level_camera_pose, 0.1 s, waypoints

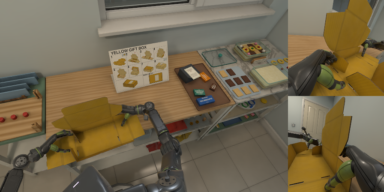R -107 929 468, -67 62 -40, -74 -61 28, 96, tips 15 -12 123, 20 99 126, 4 106 125, -12 107 122, -28 105 102. L -351 934 319, 81 57 15, 2 23 -97, 72, tips 15 -3 124, 22 -90 126, 4 -91 125, -12 -91 122, -28 -93 108. Base. Camera 980, 6 82 58, 100 -7 0
R473732367433562460426439528096t500500500i500500500m500500500r500500500l500500500 L412733330581557515502523403072t500500500i500500500m500500500r500500500l500500500 B500500500

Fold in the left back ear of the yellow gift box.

R473735366431561461428437528096t484491493i501499500 L419731331589542518520500402074i499498500
